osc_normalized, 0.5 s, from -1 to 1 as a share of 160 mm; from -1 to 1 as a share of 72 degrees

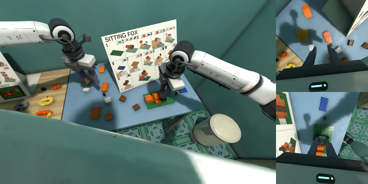R 449 -57 53, 5 2 -100, -89 -46 -5, 30. L 420 325 88, 0 0 -100, -3 -100 0, 48. Head 12 57. Camera 138 14 514, 53 11 -84, 21 -98 0

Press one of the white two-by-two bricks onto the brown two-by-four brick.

[0.007, 0.001, -0.064, -0.014, 0.031, 0.000, 1.00, 0.000, 0.000, 0.000, 0.000, 0.000, 0.000, 0.25, 0.000, 0.000]
